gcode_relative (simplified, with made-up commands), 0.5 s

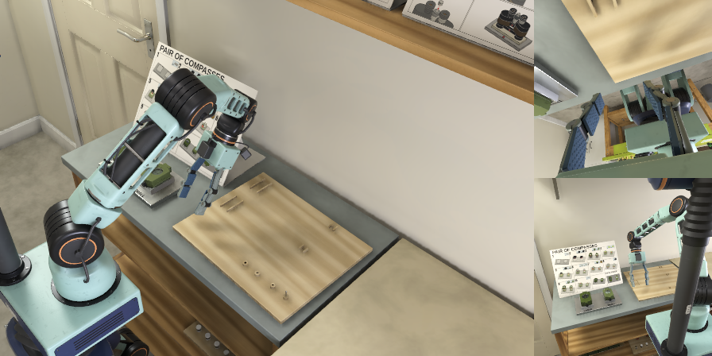R 386 79 94, -55 6 -83, -10 -99 0, 72. Base. Camera -271 -859 1147, 53 54 -65, 72 -69 2

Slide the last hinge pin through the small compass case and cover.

G91 G1 X-0.6 Y-82.8 Z0.1 A0.7 B10.0 C18.5 S71.9
